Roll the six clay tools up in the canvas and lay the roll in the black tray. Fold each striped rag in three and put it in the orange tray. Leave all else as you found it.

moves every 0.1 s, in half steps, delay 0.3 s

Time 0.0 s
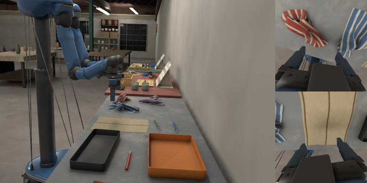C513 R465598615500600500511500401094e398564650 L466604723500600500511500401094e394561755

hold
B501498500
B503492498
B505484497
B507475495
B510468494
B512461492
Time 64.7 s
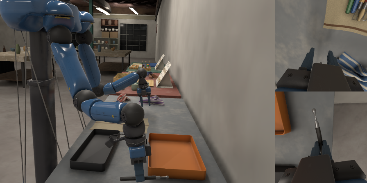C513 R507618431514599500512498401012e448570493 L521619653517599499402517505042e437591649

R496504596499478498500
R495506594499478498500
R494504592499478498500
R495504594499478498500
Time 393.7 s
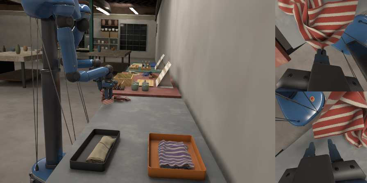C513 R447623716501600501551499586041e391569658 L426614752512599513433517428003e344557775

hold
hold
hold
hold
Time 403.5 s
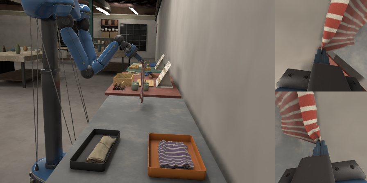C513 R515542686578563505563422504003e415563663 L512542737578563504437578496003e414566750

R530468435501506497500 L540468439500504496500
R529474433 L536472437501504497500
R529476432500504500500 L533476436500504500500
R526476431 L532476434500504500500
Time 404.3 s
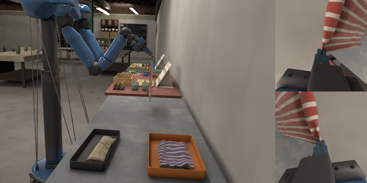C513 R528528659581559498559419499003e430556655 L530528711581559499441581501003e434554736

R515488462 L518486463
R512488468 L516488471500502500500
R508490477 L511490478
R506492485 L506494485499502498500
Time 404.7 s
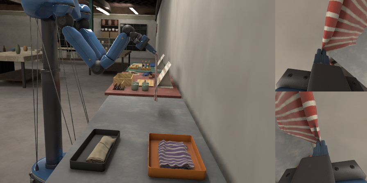C513 R533524647581559496559419497003e436553650 L536524700581559497441581502003e439548729

R502496492 L503496494
hold
hold
hold
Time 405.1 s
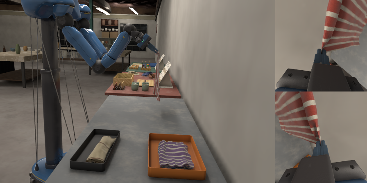C513 R535522642581559496559419497003e438551647 L538523696581559496441581503003e442545726

hold
hold
hold
hold
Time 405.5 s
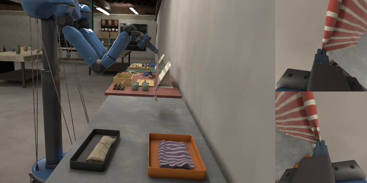C513 R535522642581559496559419497003e438551647 L538522696581559496442581503003e442545726

hold
hold
hold
hold
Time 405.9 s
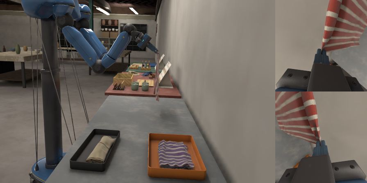C513 R535522642581559496559419497003e438551647 L538522696581559496442581503003e442545726

hold
hold
hold
hold
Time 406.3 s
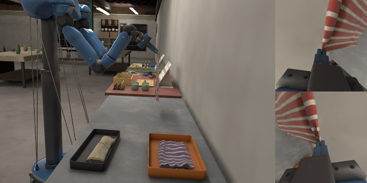C513 R535522642581559496559419497003e438551647 L538522696581559496442581503003e442545726

hold
hold
hold
hold
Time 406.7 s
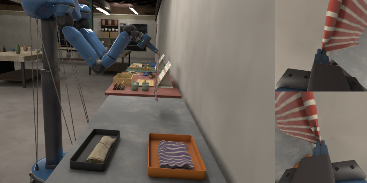C513 R535522642581559496559419497003e438551647 L538522696581559496442581503003e442545726

hold
hold
B500499500
B501494500
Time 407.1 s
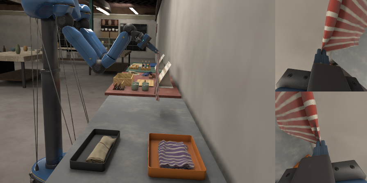C513 R535522642581559496559419497003e438551647 L538522696581559496442581503003e442545726

B503488500
B504481500
B505475499
B506469499
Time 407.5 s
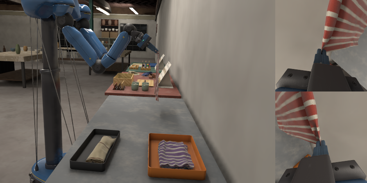C513 R535522642581559496559419498003e438551646 L538522695581558496442581503003e442545725

B507464500
B508458500
B510453500
B511449499
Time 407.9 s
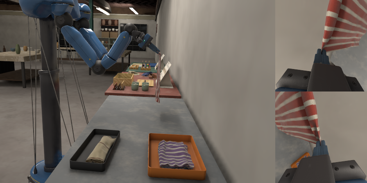C513 R537522629581559496559419497003e440551635 L540522682581559496442581503003e444545715

B511445499
B511441499
B512438500
B513435500
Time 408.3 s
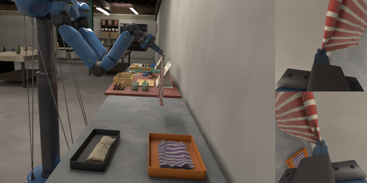C513 R540522607581559496559419497003e443551615 L543522660581558495442581503003e447545694

B514433499
B514432499
B514432499
B513432499
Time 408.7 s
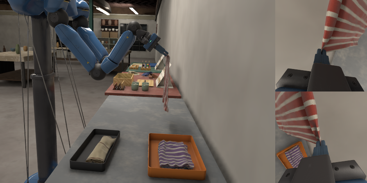C513 R544522578581559496559419497003e447551587 L547522631581558495442581503003e451545666

B513432499
B513433499
B514434499
B513437500
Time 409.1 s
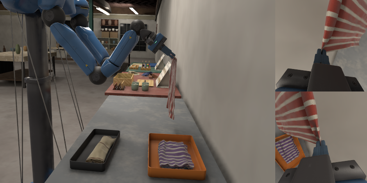C513 R549523546581559495559419497003e451551555 L552523599581559495441581503003e455545635

B512440500
B511443499
B511447499
B510451500
